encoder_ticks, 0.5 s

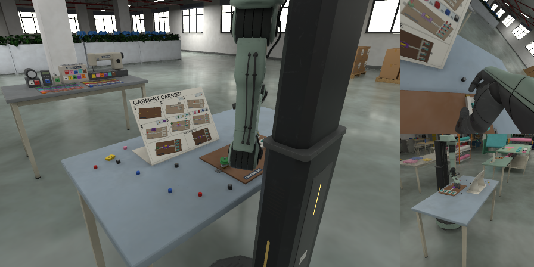R joints 60 -8 131 10 -92 -25, 308 -310 913, -12 -2 -99, 82 -56 -8, 29, tips 22 23 129, 22 90 130, 8 52 89, -13 48 80. Torso joints 691. Base. Camera -352 610 1387, 67 -62 -40, -68 -73 0
2735,1959,3539,2160,1002,1767,29,22,23,129,22,90,130,8,52,89,-13,48,80,691,0,0,2048

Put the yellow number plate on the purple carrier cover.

2475,1929,3586,1909,977,2167,29,21,22,129,22,90,130,8,52,89,-13,48,80,691,0,0,2048
